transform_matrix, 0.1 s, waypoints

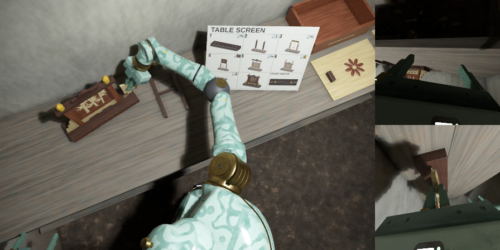R 574 -427 112, 32 56 -76, -87 50 0, 9. L 608 233 71, 28 -65 -71, 92 40 0, 110. Base. Camera 152 -110 1212, 11 -24 -96, -91 -42 0
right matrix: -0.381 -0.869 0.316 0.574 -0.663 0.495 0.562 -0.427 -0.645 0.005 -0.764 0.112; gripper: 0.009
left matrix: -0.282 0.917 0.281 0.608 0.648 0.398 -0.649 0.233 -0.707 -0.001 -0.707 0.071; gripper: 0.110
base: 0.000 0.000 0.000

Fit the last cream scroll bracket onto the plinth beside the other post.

right matrix: -0.382 -0.868 0.317 0.582 -0.662 0.496 0.562 -0.419 -0.645 0.005 -0.764 0.105; gripper: 0.000
left matrix: -0.282 0.917 0.281 0.608 0.648 0.398 -0.649 0.232 -0.707 -0.001 -0.707 0.071
